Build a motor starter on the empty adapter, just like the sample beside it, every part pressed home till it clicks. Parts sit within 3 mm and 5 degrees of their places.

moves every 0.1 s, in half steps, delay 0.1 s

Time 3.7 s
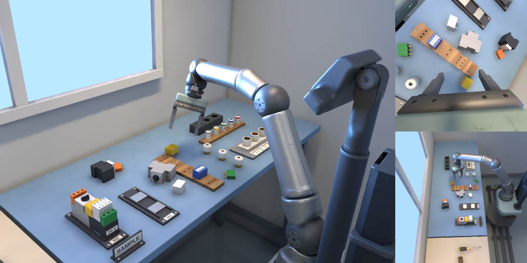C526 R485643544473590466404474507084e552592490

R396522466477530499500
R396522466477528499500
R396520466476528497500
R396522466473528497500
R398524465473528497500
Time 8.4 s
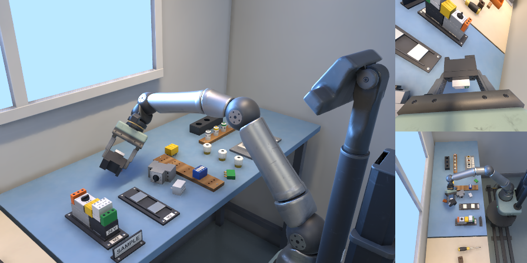C526 R436654507455571446414450507068e537599489

R521492479516474521500
R521492479516472521500
R521494479516472521500
R521494479518474520500
R521494479518474520500
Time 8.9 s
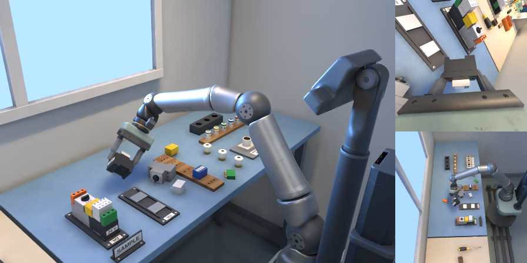C526 R441652501455571446427435476068e543594486

R522496478516474521500
R522496478516474521500
R521496479516474521500
R521498479517474518500
R522498481517474518500
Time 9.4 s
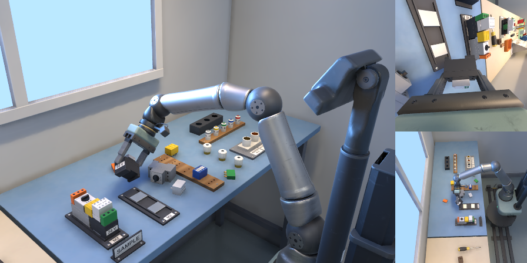C526 R447652495455571446450430449068e550589482

R521496477516472521500
R521498479516472521500
R521500479516474521500
R522500478516474521500
R522498478518474520500
